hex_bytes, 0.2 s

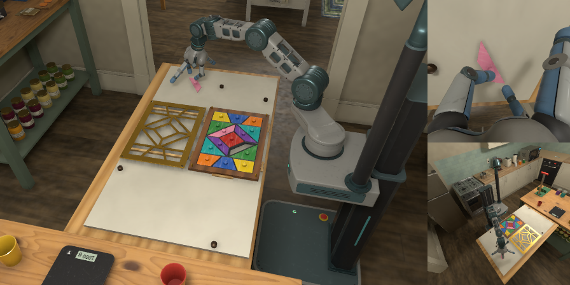R -99 977 1474, -16 97 15, -63 -22 74, 26, tips 0 -23 158, 124 0 138, 0 23 157, -124 0 138. Base. Camera 1894, 0 70 72, 100 0 0

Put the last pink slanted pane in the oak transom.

7FD7B17EB9817C5891D5B800800800800800800800800800800800800800800800
